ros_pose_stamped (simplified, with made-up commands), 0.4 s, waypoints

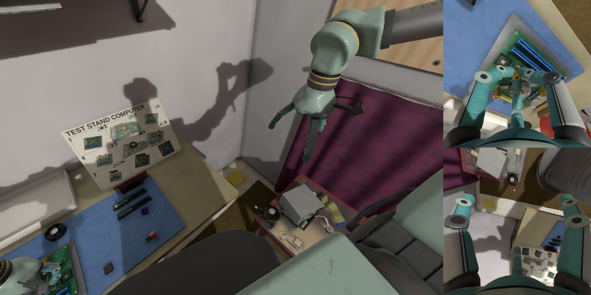R 340 -395 1146, 0 0 -100, 0 100 0, 142, tips 0 -82 147, 71 41 147, -71 41 147. L 366 371 863, 0 0 -100, -99 10 0, 9, tips 0 12 145, 12 -7 145, -11 -6 146. Base. Camera 98 -35 1475, 63 -30 -71, -43 -90 0
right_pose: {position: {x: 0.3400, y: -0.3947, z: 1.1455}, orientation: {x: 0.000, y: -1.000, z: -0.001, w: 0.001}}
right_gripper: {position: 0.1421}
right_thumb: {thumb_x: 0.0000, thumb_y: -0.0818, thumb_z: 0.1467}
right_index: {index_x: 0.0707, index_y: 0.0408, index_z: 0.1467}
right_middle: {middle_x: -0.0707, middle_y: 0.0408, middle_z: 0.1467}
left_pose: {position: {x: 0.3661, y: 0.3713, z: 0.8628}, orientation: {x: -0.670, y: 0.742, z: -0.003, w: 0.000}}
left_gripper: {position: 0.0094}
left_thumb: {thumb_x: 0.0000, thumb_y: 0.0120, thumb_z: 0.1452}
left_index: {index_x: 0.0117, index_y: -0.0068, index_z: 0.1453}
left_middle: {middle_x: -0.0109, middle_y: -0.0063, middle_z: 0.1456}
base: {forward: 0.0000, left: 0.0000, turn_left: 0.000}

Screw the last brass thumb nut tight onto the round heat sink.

right_pose: {position: {x: 0.3402, y: -0.3948, z: 1.1454}, orientation: {x: 0.000, y: -1.000, z: 0.000, w: 0.001}}
left_pose: {position: {x: 0.3652, y: 0.3699, z: 0.8649}, orientation: {x: -0.790, y: 0.613, z: -0.002, w: 0.000}}
left_gripper: {position: 0.0147}
left_thumb: {thumb_x: 0.0000, thumb_y: 0.0158, thumb_z: 0.1456}
left_index: {index_x: 0.0141, index_y: -0.0080, index_z: 0.1457}
left_middle: {middle_x: -0.0137, middle_y: -0.0080, middle_z: 0.1461}
